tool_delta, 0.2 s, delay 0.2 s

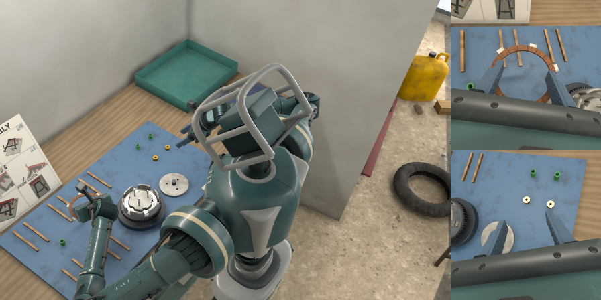R -45 1234 1244, -65 75 11, 18 0 98, 64. L -335 1269 940, -45 66 60, 80 0 60, 70. Base. Camera 2233, 7 72 69, 100 -9 0

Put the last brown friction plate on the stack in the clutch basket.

R500500500 L497596464495500505503
